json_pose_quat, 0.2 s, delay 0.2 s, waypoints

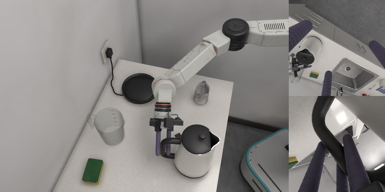R 866 -214 112, 43 69 -58, -86 51 -4, 36. L 572 91 458, 0 0 -100, 0 100 0, 116. Camera 1071 145 1063, -23 -53 -81, -89 46 -5
{"right": {"position": [0.866, -0.214, 0.112], "rotation": [0.407, -0.449, 0.767, 0.212], "gripper": 0.036}, "left": {"position": [0.572, 0.091, 0.458], "rotation": [0.001, 0.001, -1.000, -0.001], "gripper": 0.116}}

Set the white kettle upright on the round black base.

{"right": {"position": [0.865, -0.215, 0.158], "rotation": [0.396, -0.437, 0.773, 0.235], "gripper": 0.027}, "left": {"position": [0.571, 0.091, 0.458], "rotation": [0.000, 0.001, -1.000, 0.000]}}
